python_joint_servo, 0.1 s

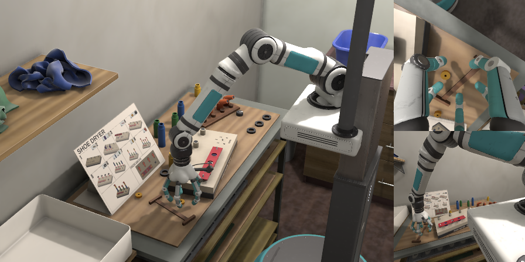R joints -51 55 86 7 40 -19, 422 478 66, -7 5 -100, 44 90 1, 79, tips 0 -52 147, 43 -14 147, 25 35 147, -28 38 147, -43 -14 147. Torso joints 788. Base. Camera -364 1903 1370, 39 -75 -53, -89 -46 0
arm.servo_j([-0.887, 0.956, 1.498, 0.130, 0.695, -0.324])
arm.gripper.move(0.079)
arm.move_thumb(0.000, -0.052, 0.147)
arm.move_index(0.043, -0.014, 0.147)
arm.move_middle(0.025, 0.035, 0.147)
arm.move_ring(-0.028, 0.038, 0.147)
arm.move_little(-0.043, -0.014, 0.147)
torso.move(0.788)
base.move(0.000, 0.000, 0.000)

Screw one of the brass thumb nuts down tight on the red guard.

arm.servo_j([-0.883, 0.952, 1.503, 0.108, 0.692, -0.310])
arm.gripper.move(0.059)
arm.move_thumb(0.000, -0.042, 0.147)
arm.move_index(0.032, -0.010, 0.147)
arm.move_middle(0.018, 0.026, 0.147)
arm.move_ring(-0.021, 0.029, 0.147)
arm.move_little(-0.032, -0.010, 0.147)
